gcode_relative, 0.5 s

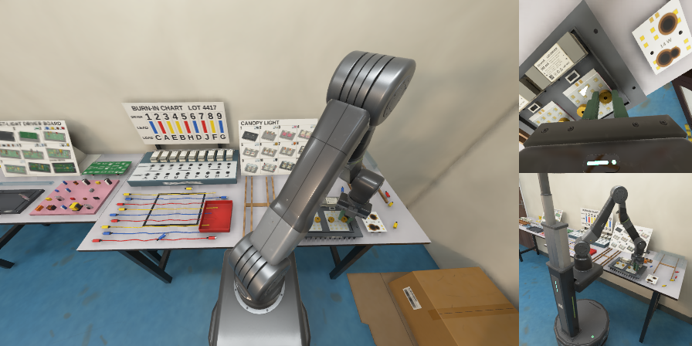R 292 -360 58, 0 0 -100, -52 -85 0, 22. Base. Head 0 45. Camera -87 -2 709, 71 0 -71, 0 -100 0

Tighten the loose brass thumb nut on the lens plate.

G91 G1 X-0.1 Y0.0 Z0.0 A0.0 B-0.5 C-2.4 S37.3
